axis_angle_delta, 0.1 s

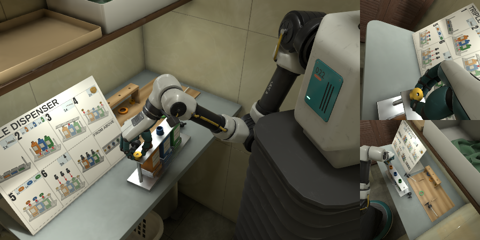R 446 -231 138, 0 0 -100, 100 8 0, 15, tips 16 32 123, 20 65 125, 4 59 124, -10 42 56, -22 42 51. Base. Camera 495 440 808, -20 -75 -63, -97 26 0

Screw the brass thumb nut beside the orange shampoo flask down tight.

position: 0.0 0.1 0.0; rotation: 0.85 0.49 -0.21 0.1; gripper: 0.0; thumb: 0.8 3.8 -2.0; index: 0.0 -2.5 -1.0; middle: 0.1 -1.6 -0.8; ring: 0.0 0.0 0.0; little: 0.0 0.0 0.0
base: 0.0 0.0 0.0
